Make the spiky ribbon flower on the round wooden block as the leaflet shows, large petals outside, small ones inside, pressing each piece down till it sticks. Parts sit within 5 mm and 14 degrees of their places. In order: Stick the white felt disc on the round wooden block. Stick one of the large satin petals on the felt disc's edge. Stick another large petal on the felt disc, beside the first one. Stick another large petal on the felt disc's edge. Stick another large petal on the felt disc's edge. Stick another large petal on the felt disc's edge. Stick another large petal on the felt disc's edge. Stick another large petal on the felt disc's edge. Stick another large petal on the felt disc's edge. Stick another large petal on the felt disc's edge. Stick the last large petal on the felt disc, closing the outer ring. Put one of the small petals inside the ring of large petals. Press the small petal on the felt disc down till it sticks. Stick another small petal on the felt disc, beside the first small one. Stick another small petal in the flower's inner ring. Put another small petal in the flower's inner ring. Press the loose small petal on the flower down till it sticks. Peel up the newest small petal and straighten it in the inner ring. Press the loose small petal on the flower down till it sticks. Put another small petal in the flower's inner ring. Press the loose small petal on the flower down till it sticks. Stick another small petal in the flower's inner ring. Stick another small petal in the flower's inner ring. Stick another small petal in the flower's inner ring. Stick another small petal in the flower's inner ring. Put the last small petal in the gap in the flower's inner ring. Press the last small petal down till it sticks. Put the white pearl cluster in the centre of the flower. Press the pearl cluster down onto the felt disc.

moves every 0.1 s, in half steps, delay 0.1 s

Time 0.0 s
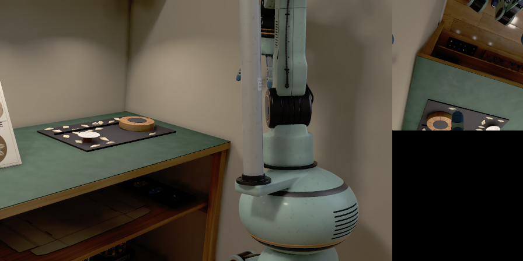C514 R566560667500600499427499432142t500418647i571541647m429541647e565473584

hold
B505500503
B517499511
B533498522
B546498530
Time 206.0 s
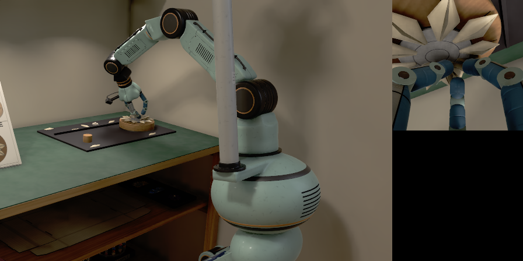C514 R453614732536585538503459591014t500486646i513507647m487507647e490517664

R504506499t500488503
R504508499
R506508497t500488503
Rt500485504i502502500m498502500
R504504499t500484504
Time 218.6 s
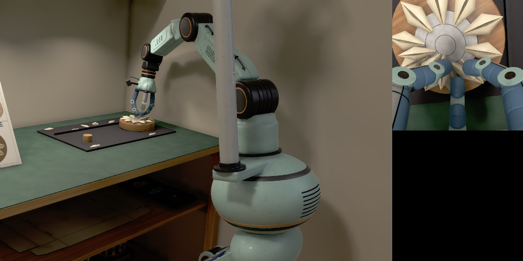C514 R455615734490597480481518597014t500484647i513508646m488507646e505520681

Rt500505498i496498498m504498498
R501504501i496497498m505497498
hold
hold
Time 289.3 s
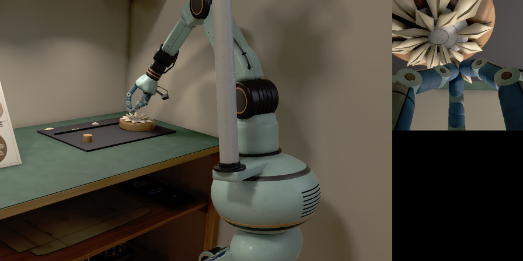C514 R447608723454589498442468425005t500493645i511504646m489504646e513500667

hold
R500500500
hold
hold
R499510501499502499500
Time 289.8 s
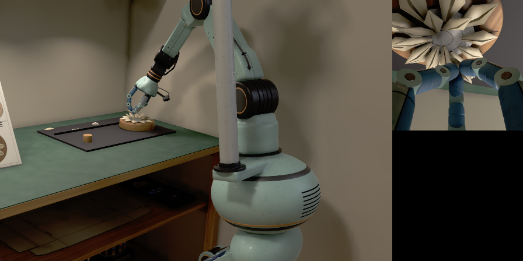C514 R448609723454589497447470421005t500493645i511504646m489504646e513500667

R500518503497504497500
R499520501
R500518500
R501516499
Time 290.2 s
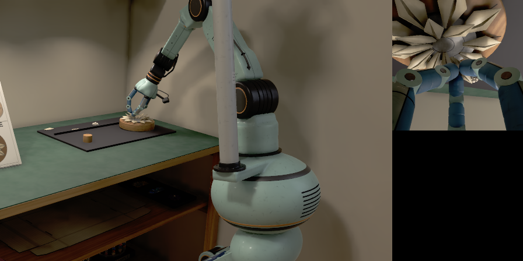C514 R447613723455589497445470422005t500493645i511504646m489504646e512502669

R500512500
R500508500
R500506500
hold
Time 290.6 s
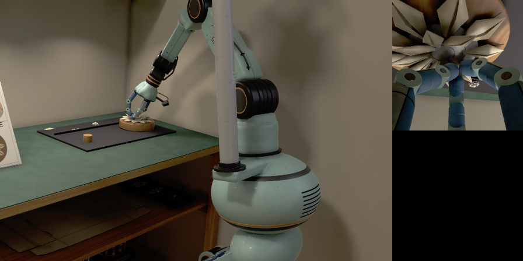C514 R448615723455589497445470422005t500493645i511505646m489504646e512503670

hold
R500500500
hold
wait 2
R500502500499500501500m505499498
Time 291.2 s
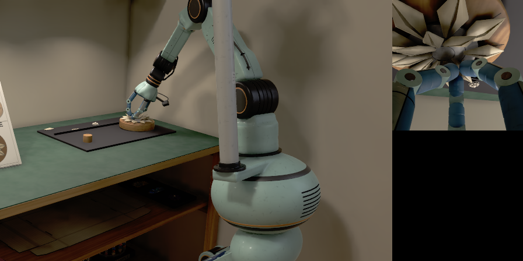C514 R448615723455589497445470422005t500493645i511505646m489504646e512503669

R500504500497500506500t500498501i497500499m503500499
R503506500496500507500t500495502i499501500m501501500
R501506499494500508500t500492502i502503501m498503500
R501506499493500510500t500491502i503503501m498503500
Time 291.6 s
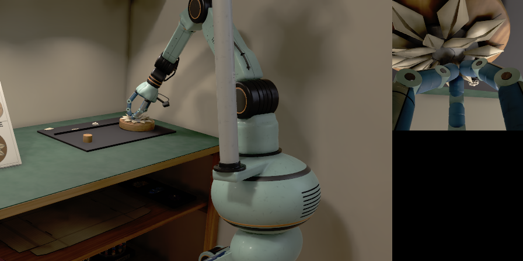C514 R448615723452587495446466423005t500492644i511505646m489505647e512503671

R500504497494500508500t500488503i505504501m496505500
R499504499497500506500t500489503m496504500
R499504499t500491503m498502500
Rt500491503i501500500m499500500
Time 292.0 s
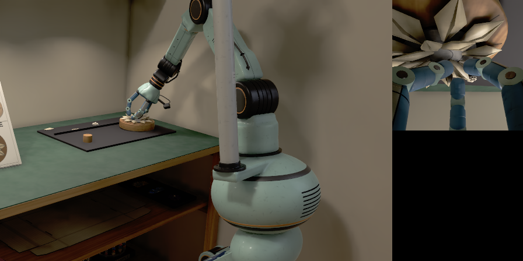C514 R448615723447585493448461424018t500485645i515509647m485509647e513504672

Rt500489503i502501500m498501500
R499502501t500488503
R499498501
R501494501t500491502
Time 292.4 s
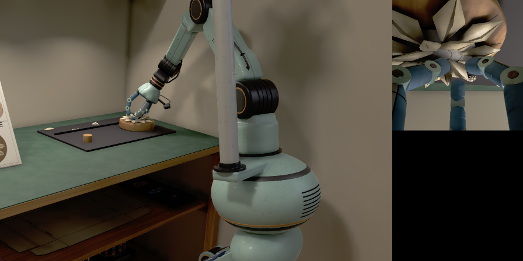C514 R448615723447585493448461424024t500479646i517510647m483510647e513503671

R503486503
R503474506t500497501
R500466506t500504500
R498466507t500507499
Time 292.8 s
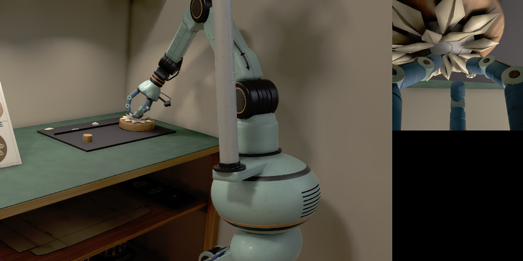C514 R448610723447585493448461424029t500472648i517510647m483510647e515501670

R497472508t500507499
R497484506t500504499
hold
hold
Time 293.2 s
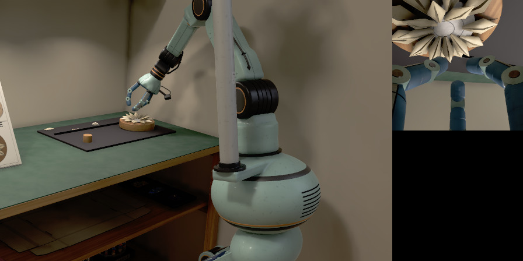C514 R448606725447585493448461424024t500480647i517510647m482510647e515500669

hold
R497494500492510500500t500503499i496498499m503498499
R494488497484522498500t500509496i488493494m511494495
R485488493476536495500t500504498i495497497m504497498
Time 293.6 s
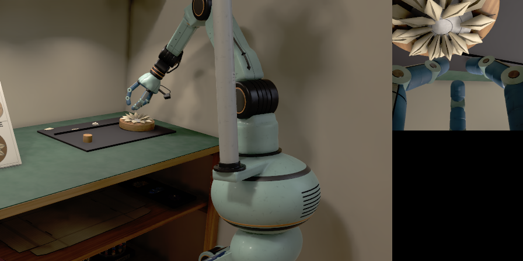C514 R447605725447584492444458429021t500481646i515509646m484510646e515500669

R472490488466548493500t500509496i489494494m511494494
R459494483459560492500t500499501i501501501m499500501
R450496479455568490500t500504499i495497498m505497498
R443500475454570492500t500494503i508505504m493504504
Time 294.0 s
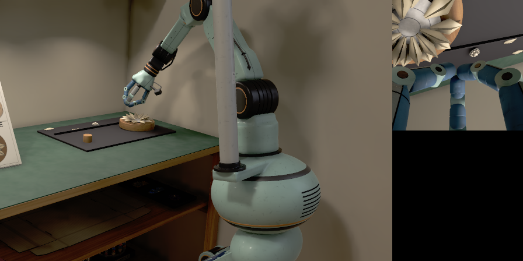C514 R439603721449585490418448476005t500488644i507504643m491505643e512501668

R440506472454570492500i508504504
R437508472454570489500
R438508473454570489500t500498501
R437512472456570489500m499501501
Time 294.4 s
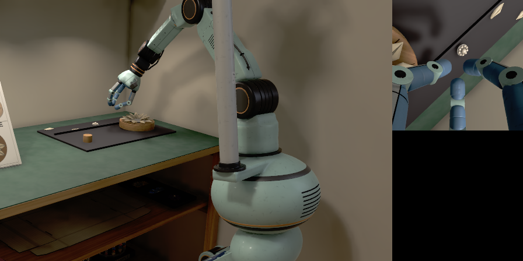C514 R426604715450586487418458538018t500483646i515508646m486508646e505505667

R437512472456568489500
R436512470456570489500
R434512471456570489500
R434514471456570486500
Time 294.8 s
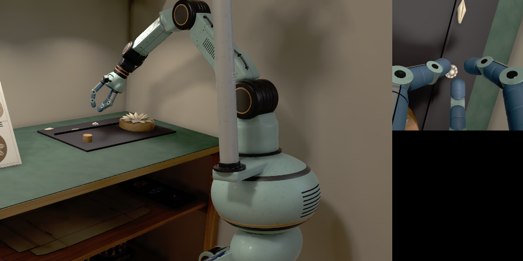C514 R411607708451586485448485584019t500483647i515508647m485509647e498511666

R436516470456570486500
R436516470456570486500
R437514472456570486500
R438514473458570485500
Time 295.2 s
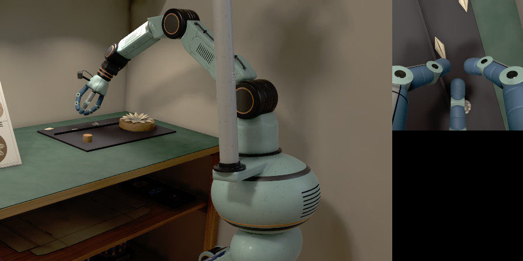C514 R397610702453586482498519598019t500483647i515508647m485509647e490520665

R438516473458570485500
R441516473458572485500
R447514476459572483500
R452512479459568483500
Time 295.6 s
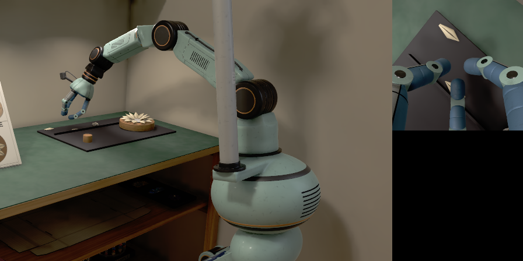C514 R385614696455587480550544575019t500483647i515508647m485509647e482531664

R464510485464560485500
R476506490472548488500
R487502495482534492500
R496502498492518497500
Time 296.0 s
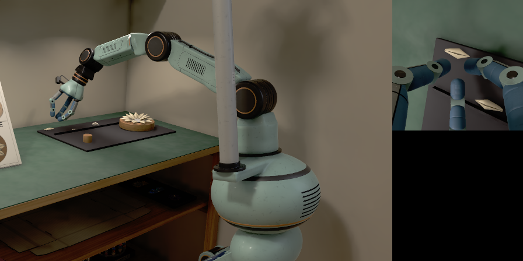C514 R379615694455587478575550543019t500483647i515508647m485509647e479537664

hold
R500500500500500500500
hold
hold
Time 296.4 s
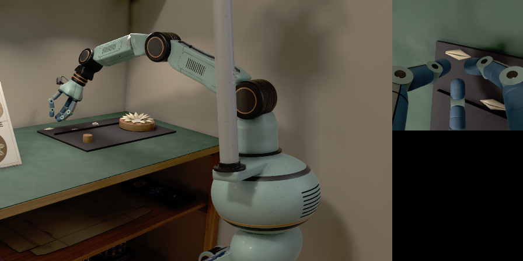C514 R379615694455587478578550539019t500483647i515508647m485509647e478538664

R489506494
R475512488
R468516484
R471516484
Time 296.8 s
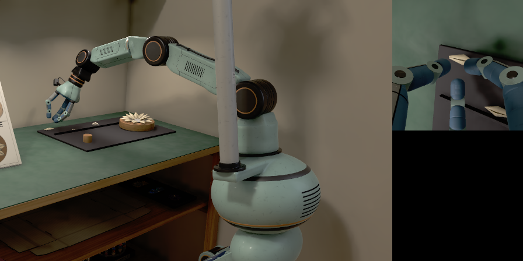C514 R375617691455587478578550539019t500483647i515508647m485509647e476544663

R482518490
R494520497
R499522501
R500524500
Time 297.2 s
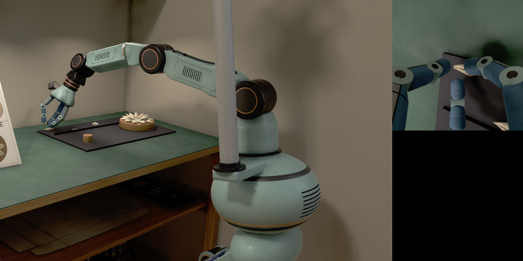C514 R372622690455587478578550539019t500483647i515508647m485509647e474549662

R500518500
R500512500
hold
hold
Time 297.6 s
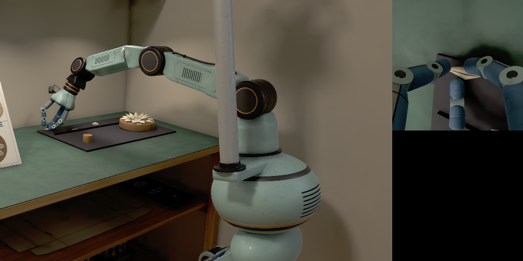C514 R373624690455587478577550539018t500483647i515508646m485508646e474550662

Ri500501500
hold
Ri500502500
R499506501m500502501
hold
Ri500502501
Rm500503501
hold
Ri500503501
Rt500505500i496499501m504500501
Ri496498500m505499500
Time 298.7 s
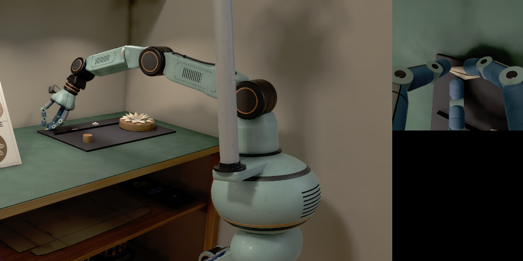C514 R373624690455587478577550539018t500483647i514508646m485508646e474550662

R499508499t500505500i495498500m505498500
Rt500502499i496498498m505499498
Rt500504498i494498497m506498497
Ri494498497
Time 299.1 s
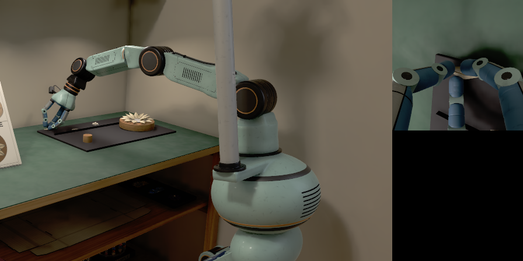C514 R373624690455587478578550539009t500488646i511505646m488505646e474550662

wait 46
R499502499
hold
hold
hold
R499490499
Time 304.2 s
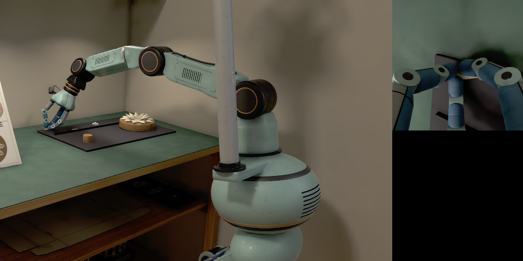C514 R373625690455587478578550539006t500491645i511504646m488504646e474550662

R499480499
R501478499
R504482496
R512482489500504500500
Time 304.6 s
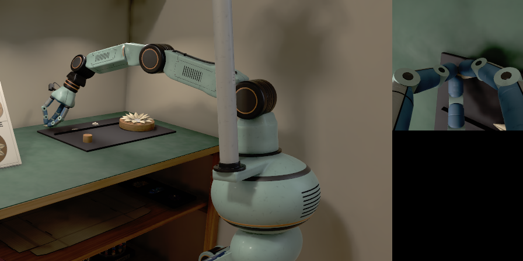C514 R373621690455587478578550539006t500491645i511504646m489504646e475547662

R522482479500508500500
R535486467500510500500
R543492459499512499500
R555498450500518497500
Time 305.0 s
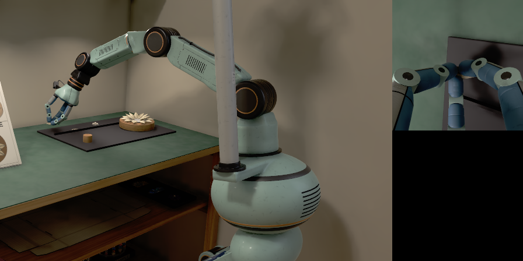C514 R380618683453586481580550533006t500491645i511504646m489504646e479529658

R562502444500520497500
R567508439500522500500
R564512442500522500500
R549510456499520499500
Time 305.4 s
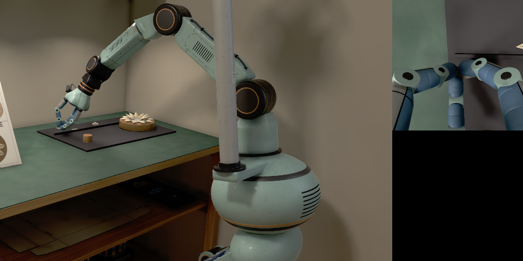C514 R393619671450586490584551519006t500491645i511504646m489504646e487511650

R530510471499514499500
R514516486
R504520496500502497500
R500518500
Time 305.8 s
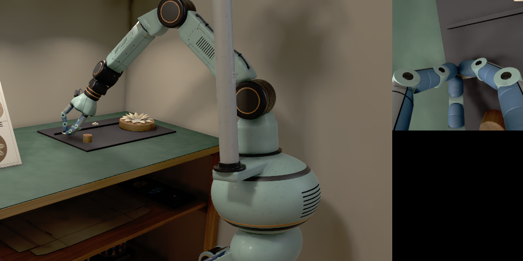C514 R397622667451587493586550513006t500491645i511504646m489504646e488509648

R500514500500500500500
R500508500
hold
hold
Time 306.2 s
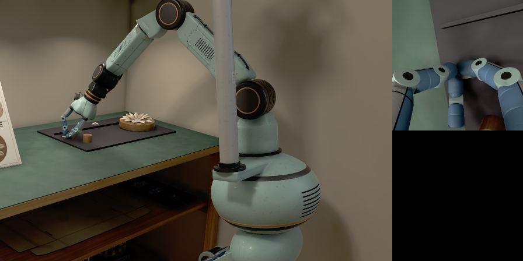C514 R397624667451587493586550513006t500491645i511504646m489504646e487510649

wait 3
Rt500497501i498501499m503501499
Rt500493501i502503500m498503500
Rt500491502i505505501m496505501
Ri506505501m495504501
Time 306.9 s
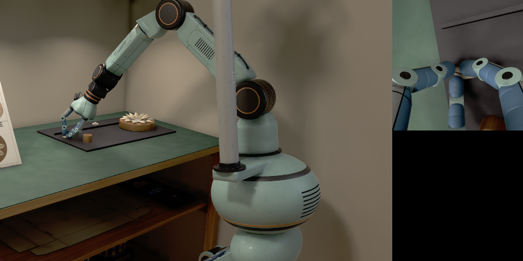C514 R397624667451587493586550513013t500485646i512507646m487507646e487510649

hold
Ri502501500m498501500
Rm499501500
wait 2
R500492500
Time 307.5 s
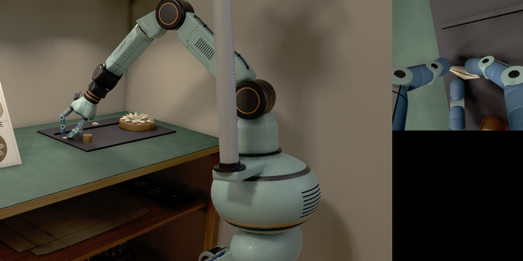C514 R397624667451587493586550513021t500482647i516509646m484509646e487510649

R500482500t500501499
R500476500500498500500t500505498i495497498m505497498
R499472499501494499500t500510496i489494495m511494495
R497466500504480493500t500502499i497498499m503498499
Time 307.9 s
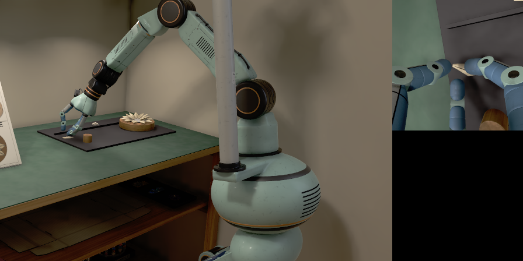C514 R397619667451587492586550515011t500487645i512507644m488507645e489507648

R497460497509462486500t500496502i503502502m497502502
R497462500512444483500
R497468500512434480500
R497476500509434483500
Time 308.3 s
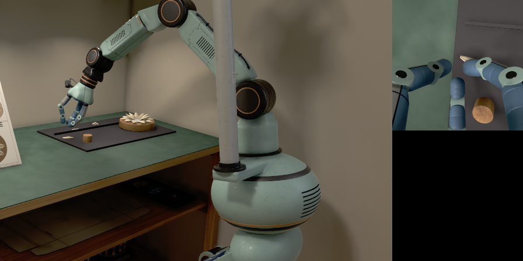C514 R397611667466593483578537550017t500483647i514508646m486508646e488509648

R499484499505442487500
R499492499502458490500
R497496500500472494500
R499498499500486497500
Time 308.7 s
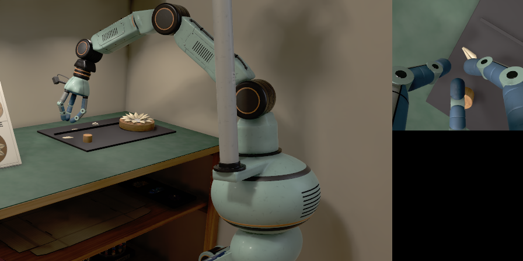C514 R397609666480595477560531573018t500483647i515508646m486508646e484514650

R500500500499496499500
hold
hold
R500524500500504500500
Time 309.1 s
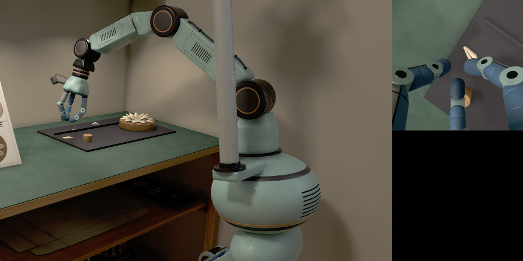C514 R397609666481595475558531576018t500483647i515508646m486508646e483516650

R500548500500506500500
R500558500500506500500
R500556500500506500500
R500542500
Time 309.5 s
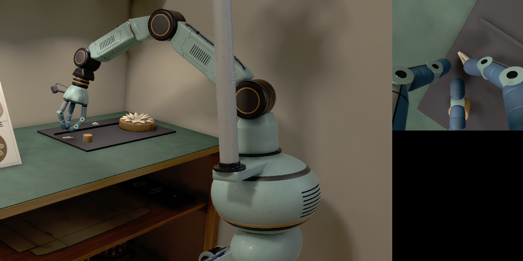C514 R397619666481595476561531573018t500483647i515508646m486508646e481519651

R500528500501502501500
R500518500
R500512500
hold
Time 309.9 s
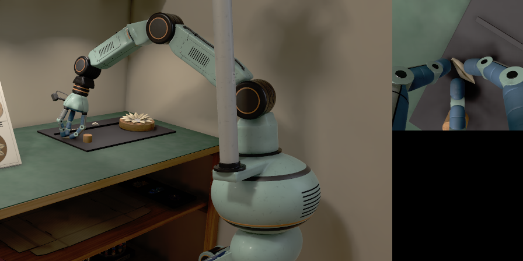C514 R397624666480595477562531573018t500483647i515508646m486508646e480522652

R500506500
hold
Ri500501501
Rt500505500i497499501m503499501
Ri496499501
Rt500505500m504499501
Rt500502499i497499499m503500499
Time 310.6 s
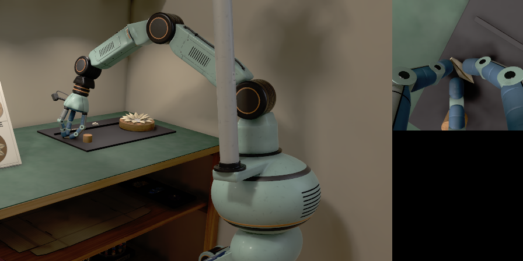C514 R397624667480595477562531573013t500487647i513507647m486506647e480522652

Rt500504498i493497497m506498497
Rt500504498m506498497
hold
hold
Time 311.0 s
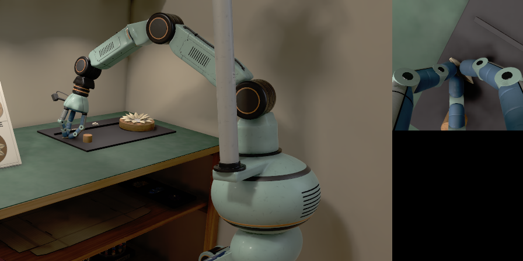C514 R397624667480595477562531573006t500491645i511505646m489504645e480522652

hold
hold
R499494499
R501484499
R506476506
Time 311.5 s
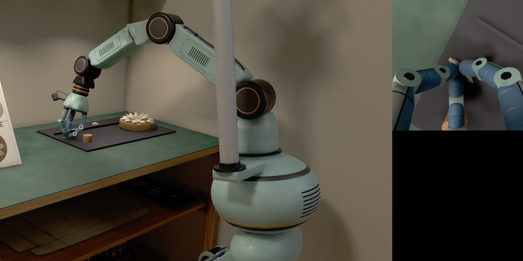C514 R397623666480595477562531573005t500492645i511504646m489504646e480521651

R512474513500496500500
R521476522504476507500
R528476529510454513500
R534476536514438517500
